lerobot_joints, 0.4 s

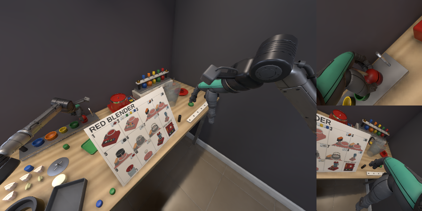R joints 54 50 -29 135 62 -103 44, 396 -153 329, -1 1 -100, 97 26 -1, 96, tips 15 -12 123, 23 106 124, 6 106 125, -10 40 66, -21 39 60. L joints 50 46 -38 52 37 -53 35, 619 517 62, 1 0 -100, -84 -54 -1, 35, tips 14 -21 125, 23 -71 125, 6 -72 126, -10 -43 56, -22 -42 51. Torso joints 327. Base. Head 0 36. Camera 109 0 575, 78 0 -63, 0 -100 0
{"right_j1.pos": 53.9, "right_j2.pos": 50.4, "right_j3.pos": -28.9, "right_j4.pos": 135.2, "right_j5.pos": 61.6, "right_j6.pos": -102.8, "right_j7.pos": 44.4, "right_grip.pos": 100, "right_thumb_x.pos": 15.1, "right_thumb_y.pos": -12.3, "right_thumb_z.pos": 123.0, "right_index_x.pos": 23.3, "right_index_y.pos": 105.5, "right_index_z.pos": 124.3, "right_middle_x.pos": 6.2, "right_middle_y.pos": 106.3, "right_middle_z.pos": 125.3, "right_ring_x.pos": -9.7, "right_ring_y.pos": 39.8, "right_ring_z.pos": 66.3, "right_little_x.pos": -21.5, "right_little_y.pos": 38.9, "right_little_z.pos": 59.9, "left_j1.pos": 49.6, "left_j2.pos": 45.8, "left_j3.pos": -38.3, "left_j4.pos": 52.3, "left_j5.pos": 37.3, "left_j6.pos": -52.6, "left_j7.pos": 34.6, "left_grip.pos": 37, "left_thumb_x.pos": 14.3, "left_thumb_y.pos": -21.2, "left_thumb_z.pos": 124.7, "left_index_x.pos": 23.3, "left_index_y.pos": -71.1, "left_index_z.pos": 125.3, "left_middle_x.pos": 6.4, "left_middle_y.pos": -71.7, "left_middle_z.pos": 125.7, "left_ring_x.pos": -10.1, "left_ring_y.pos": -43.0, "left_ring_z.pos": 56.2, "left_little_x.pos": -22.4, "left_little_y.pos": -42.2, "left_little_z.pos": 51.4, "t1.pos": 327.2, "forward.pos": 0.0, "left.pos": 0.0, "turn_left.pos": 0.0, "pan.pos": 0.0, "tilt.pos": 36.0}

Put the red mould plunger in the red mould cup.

{"right_j1.pos": 53.9, "right_j2.pos": 50.4, "right_j3.pos": -28.8, "right_j4.pos": 135.2, "right_j5.pos": 61.7, "right_j6.pos": -102.8, "right_j7.pos": 44.4, "right_grip.pos": 100, "right_thumb_x.pos": 14.9, "right_thumb_y.pos": -12.0, "right_thumb_z.pos": 123.1, "right_index_x.pos": 23.1, "right_index_y.pos": 105.6, "right_index_z.pos": 124.3, "right_middle_x.pos": 5.9, "right_middle_y.pos": 106.3, "right_middle_z.pos": 125.3, "right_ring_x.pos": -9.8, "right_ring_y.pos": 39.8, "right_ring_z.pos": 66.1, "right_little_x.pos": -21.3, "right_little_y.pos": 38.9, "right_little_z.pos": 59.9, "left_j1.pos": 50.0, "left_j2.pos": 45.3, "left_j3.pos": -38.5, "left_j4.pos": 51.2, "left_j5.pos": 37.3, "left_j6.pos": -52.5, "left_j7.pos": 34.0, "left_grip.pos": 21, "left_thumb_x.pos": 15.2, "left_thumb_y.pos": -29.7, "left_thumb_z.pos": 123.5, "left_index_x.pos": 22.7, "left_index_y.pos": -66.1, "left_index_z.pos": 124.3, "left_middle_x.pos": 6.3, "left_middle_y.pos": -67.9, "left_middle_z.pos": 124.8, "left_ring_x.pos": -10.1, "left_ring_y.pos": -43.1, "left_ring_z.pos": 56.0, "left_little_x.pos": -22.1, "left_little_y.pos": -42.2, "left_little_z.pos": 51.5, "t1.pos": 327.2, "forward.pos": 0.1, "left.pos": 0.0, "turn_left.pos": 0.0, "pan.pos": -0.2, "tilt.pos": 35.9}
